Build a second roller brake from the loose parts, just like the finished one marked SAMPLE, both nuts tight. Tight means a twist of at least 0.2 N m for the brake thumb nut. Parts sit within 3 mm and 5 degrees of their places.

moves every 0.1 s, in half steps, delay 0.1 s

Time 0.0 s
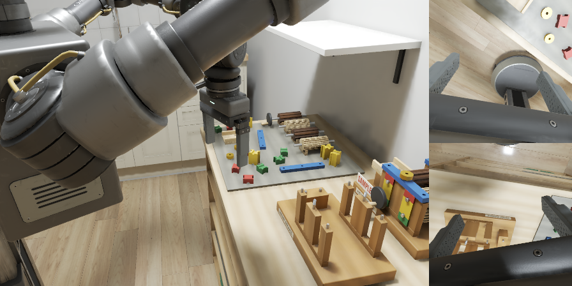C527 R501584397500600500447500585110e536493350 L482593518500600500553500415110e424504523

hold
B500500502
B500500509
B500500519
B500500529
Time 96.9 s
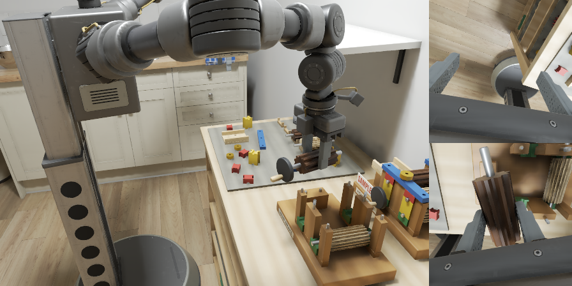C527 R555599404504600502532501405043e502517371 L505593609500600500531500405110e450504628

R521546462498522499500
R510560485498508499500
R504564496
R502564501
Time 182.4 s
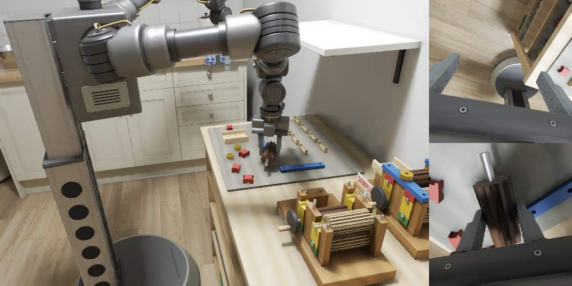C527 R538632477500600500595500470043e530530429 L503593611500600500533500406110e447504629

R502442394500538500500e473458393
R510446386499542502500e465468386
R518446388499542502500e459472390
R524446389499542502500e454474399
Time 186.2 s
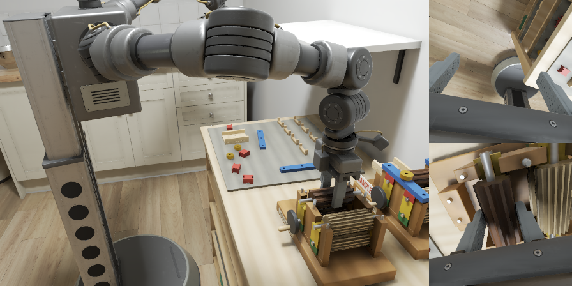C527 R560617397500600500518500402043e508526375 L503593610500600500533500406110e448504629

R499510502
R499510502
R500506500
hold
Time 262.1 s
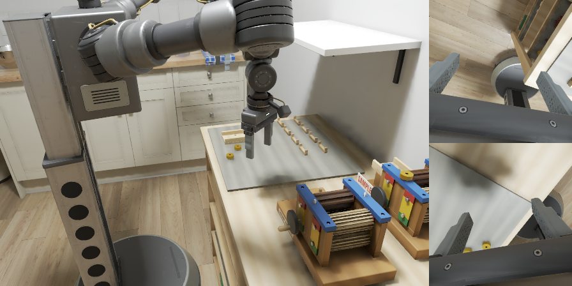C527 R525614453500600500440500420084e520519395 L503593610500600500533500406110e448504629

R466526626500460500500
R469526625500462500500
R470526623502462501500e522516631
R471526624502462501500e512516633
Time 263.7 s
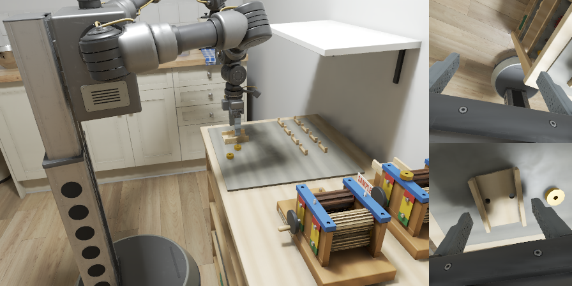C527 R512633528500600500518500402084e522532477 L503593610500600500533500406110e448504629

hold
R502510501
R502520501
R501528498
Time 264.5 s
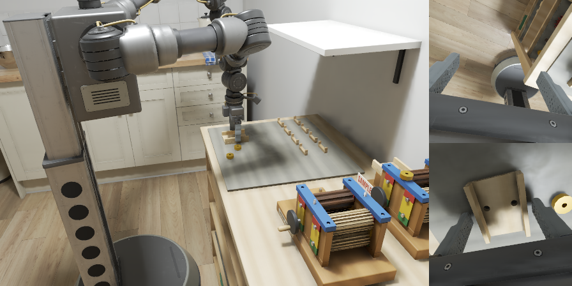C527 R512640529500600500517500402084e521537478 L503593610500600500533500406110e448504629

hold
R500502500
R500500500500500500460
R500500500500500500460
R500498500500500500460
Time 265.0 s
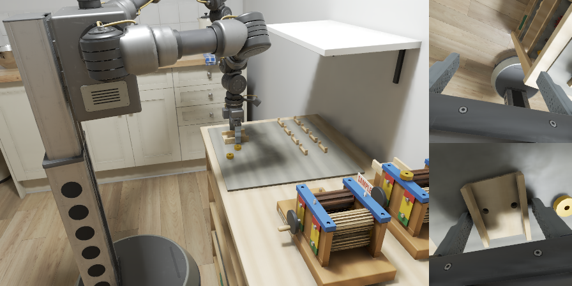C527 R512641529500600500517500402084e521538478 L503593610500600500533500406110e448504629

R500500500500500500460
R500500500500500500490
R500500500500500500490
R500500500500500500490
hold
R500502500
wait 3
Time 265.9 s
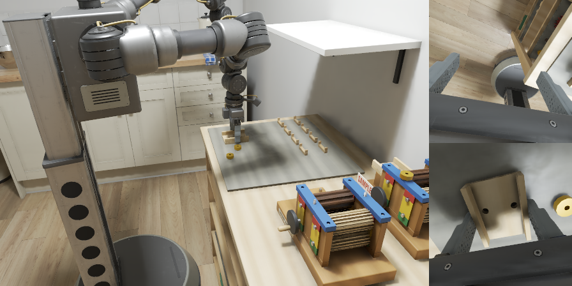C527 R512641529500600500517500402070e521538478 L503593610500600500533500406110e448504629

hold
R499482497
R499462488500498500500
R503450454500484500500
R504456415499468502500
R509460384499458502500
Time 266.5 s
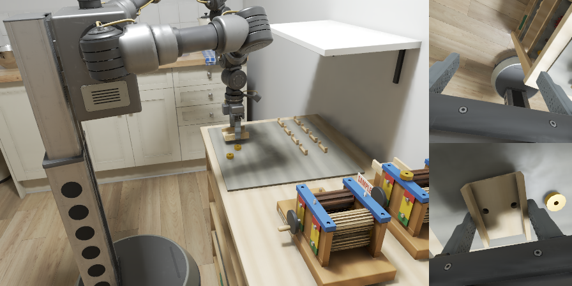C527 R512636525501600500521500402070e523534474 L503593611500600500533500406110e448504629

R511464371499454502500e528448386
R515468367500452500500e521452383
R518468370500452500500e513454375
R525466369499452502500e505460369
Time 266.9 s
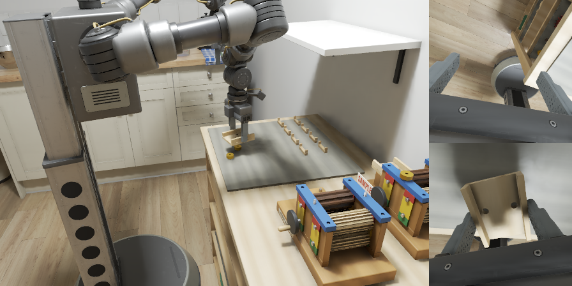C527 R515628502500600500549500413070e528524453 L503593610500600500533500406110e448504629

R531466370497452501500e496464369
R537466373500452500500e488486358
R540468375500452500500e479494353
R546468377500454500500
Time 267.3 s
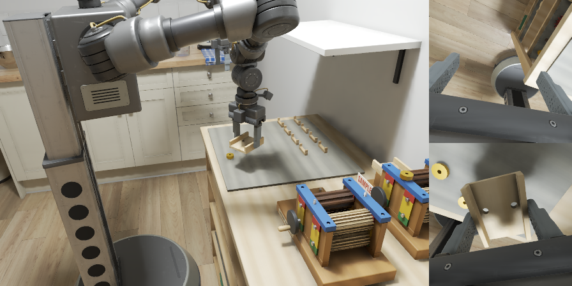C527 R521621473500600501578500437070e527518418 L503593611500600500533500406110e448504629

R553466381498454499500e461500371
R558466384498452499500e456502382
R562468385497452501500
R568468386498452499500
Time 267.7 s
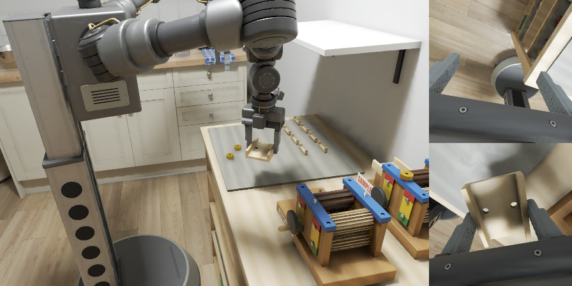C527 R530615453500600501592500461070e521518399 L503593610500600500533500406110e448504629

R571468390498452499500
R576468393500452500500
R578474398498452499500
R573490411498456499500e487494485
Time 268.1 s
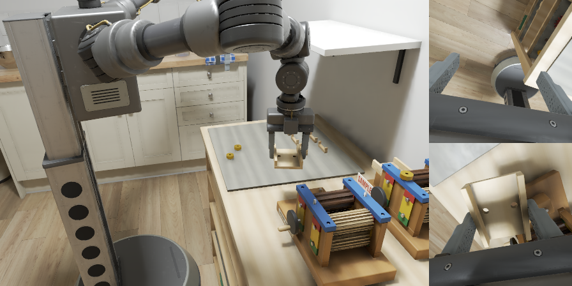C527 R544609431500600500600500493070e512517384 L503593610500600500533500406110e448504629

R562512430498464499500e499504497
R540538460498478499500e508526502
R518556482e513544502
R504560496
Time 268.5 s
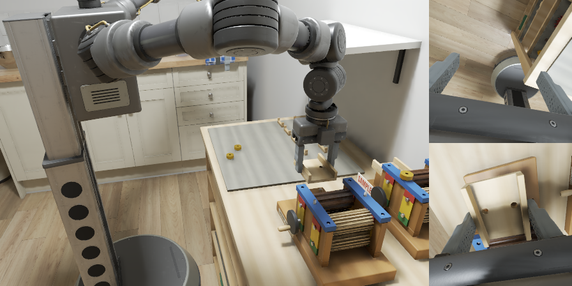C527 R556612416499600500598501517070e512521382 L503593610500600500533500406110e448504629

R502550501
R501534503e504528497
R501518503e502526496
Re498512495
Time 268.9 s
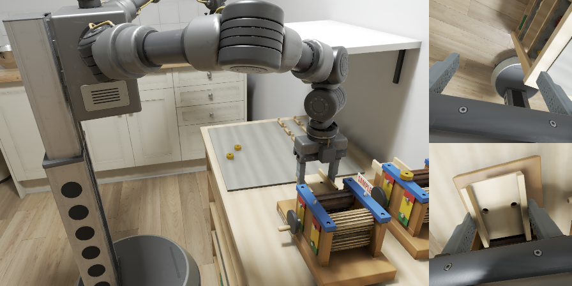C527 R557621416500600500598500517070e513527382 L503593610500600500533500406110e448504629

R500502500
hold
hold
hold
hold
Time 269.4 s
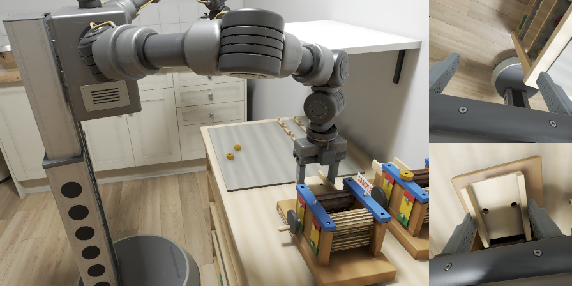C527 R557622416500600500598500517070e513527382 L503593610500600500533500406110e448504629

R498502499
R499504497
R499506497
R500506500
R500506500
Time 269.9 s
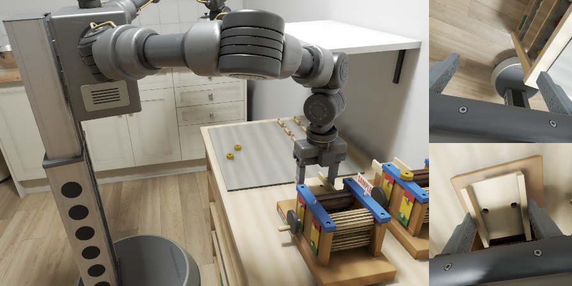C527 R557623415500600500598500517070e513528382 L503593610500600500533500406110e448504629

R500506500
R500506500
R500508500
R501508498500500500500
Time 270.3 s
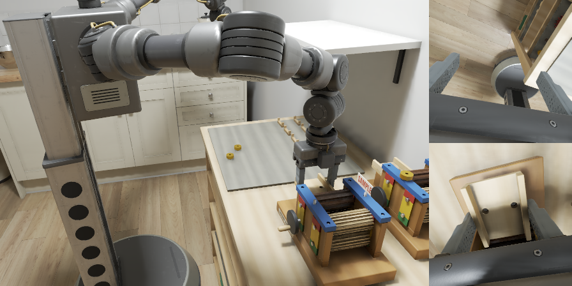C527 R557624416500600500598500518070e513528382 L503593611500600500533500406110e448504629

R501506498
hold
hold
R501502498500500500500
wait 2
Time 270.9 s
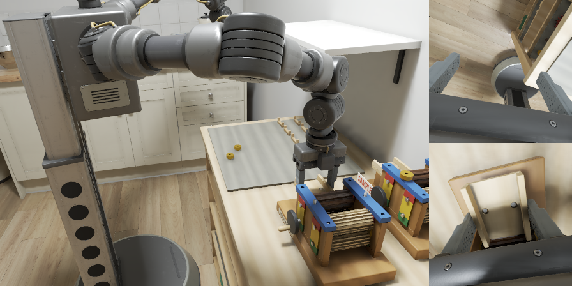C527 R557625416500600500598500518070e513529382 L503593611500600500533500406110e448504629

R501500498500500500510
R501500498500500500508
hold
hold
hold
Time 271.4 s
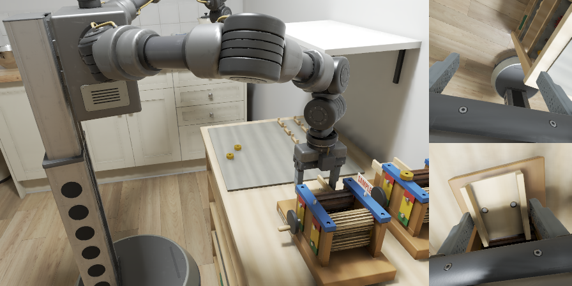C527 R557625415499600501598500518080e513529382 L503593610500600500533500406110e448504629

hold
hold
hold
hold
R497482501
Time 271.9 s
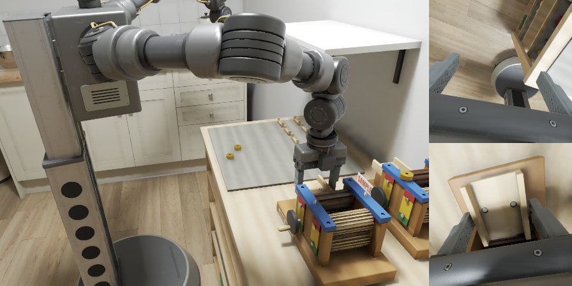C527 R557625415500600500598500518078e513529382 L503593610500600500533500406110e448504629

R497460501
R500434500
R497422505500500500463
R481434529500502500500
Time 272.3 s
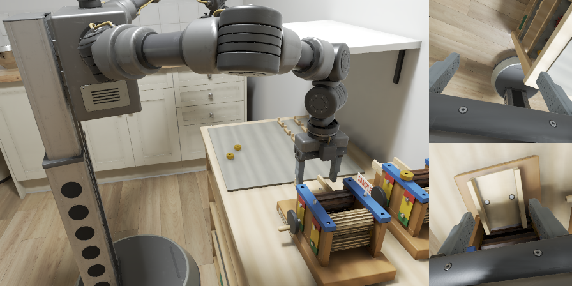C527 R557616415500600501598500518078e512526381 L503593610500600500533500406110e448504629

R463458555500506500500
R446492581500508500500
R437514594499510502500e523498534
R432530600499510502500e532504547
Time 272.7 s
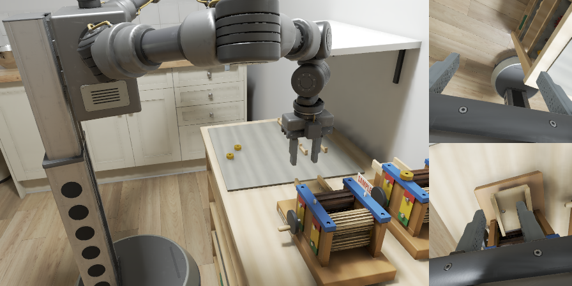C527 R549610427500600500599500514040e512522381 L503593610500600500533500406110e448504629

R434534601500510500500e535504555
R431536602500510500500
R432534600502510501500
R434534601502510501500
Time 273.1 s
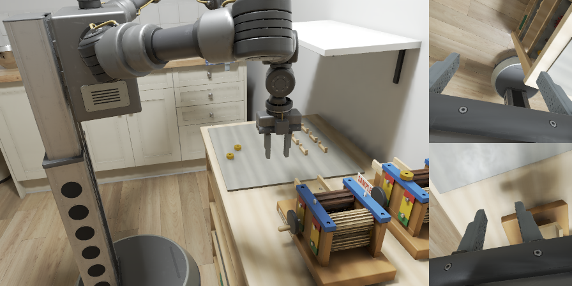C527 R536616447500600499600500507041e519523392 L503593610500600500533500406110e448504629

R435536599502510501500
R433536603500510500500
R432536600500510500500e534522611
R431534602500508500500e529522617
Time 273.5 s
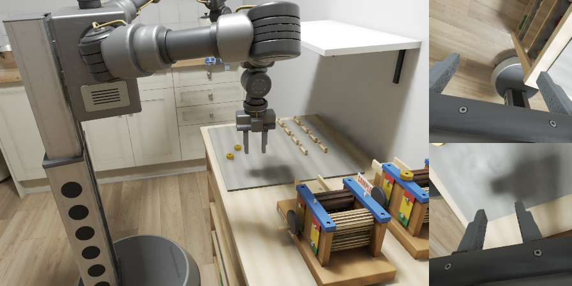C527 R523623467500600500600500500041e527527410 L503593610500600500533500406110e448504629

R433534598502508501500e518528621
R437534594502508501500
R445532582500508500500
R462532557500506500500
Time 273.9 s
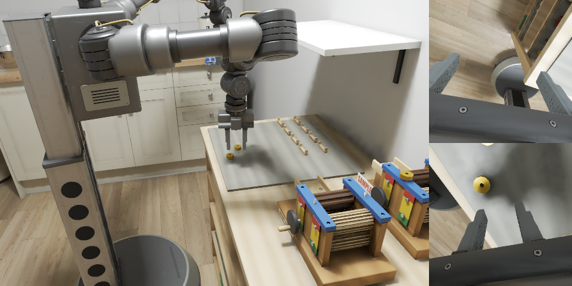C527 R510630486500600500600500494041e531532434 L503593611500600500533500406110e448504629

R479530532
R492520512502502501500
hold
hold
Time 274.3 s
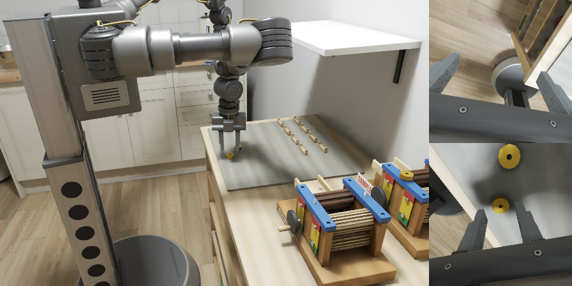C527 R506635492500600500600500492041e531538444 L503593610500600500533500406110e448504629

R500500500
hold
R500508500
R499520497
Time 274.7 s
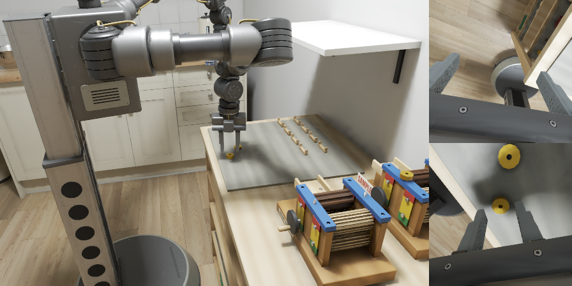C527 R506635492500600500600500492041e531538444 L503593611500600500533500406110e448504629

R499530497
R500532500
R500526500
hold
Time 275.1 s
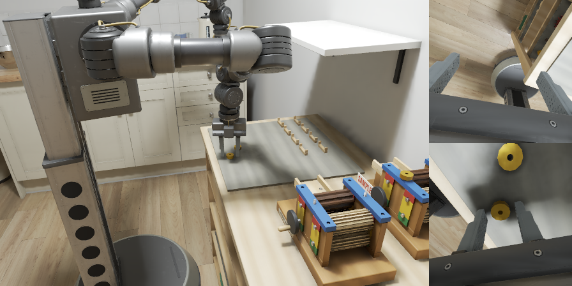C527 R506641492500600500600500492041e531542445 L503593610500600500533500406110e448504629

hold
hold
R500500500500500500460
hold
hold
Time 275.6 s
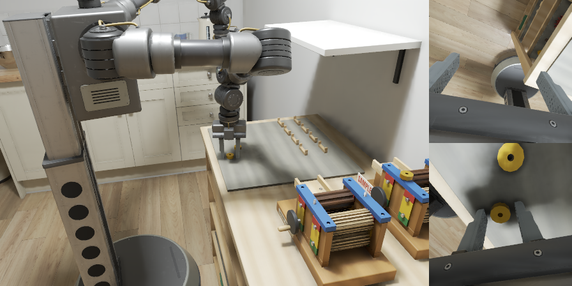C527 R506642492500600500600500492040e531544445 L503593610500600500533500406110e448504629

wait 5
R500502500
hold
hold
R501482498
R504462491
